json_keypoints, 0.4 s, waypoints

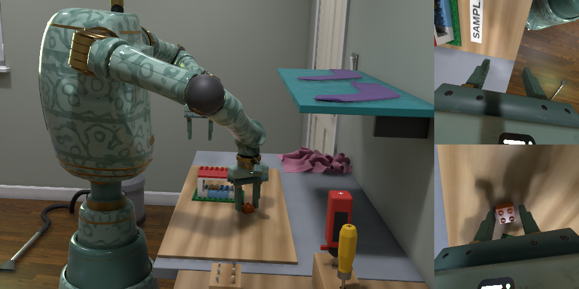R 448 -115 29, 1 0 -100, -86 -51 -1, 46. L 270 286 131, 0 1 -100, -100 2 0, 63. Base. Camera 433 -1426 551, -6 97 -25, 100 6 2
{"right": {"points": [446.9, -115.1, 149.2, 476.1, -98.1, 29.5, 419.5, -131.4, 29.0]}, "left": {"points": [269.5, 284.9, 250.6, 228.4, 286.9, 130.5, 311.1, 285.4, 130.7]}, "base": [0.0, 0.0, 0.000]}

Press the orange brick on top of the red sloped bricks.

{"right": {"points": [446.5, -115.0, 148.4, 456.1, -109.5, 28.4, 438.8, -119.7, 28.3]}, "left": {"points": [269.4, 284.8, 250.5, 228.3, 286.8, 130.5, 311.0, 285.3, 130.6]}, "base": [-0.1, 0.0, 0.000]}
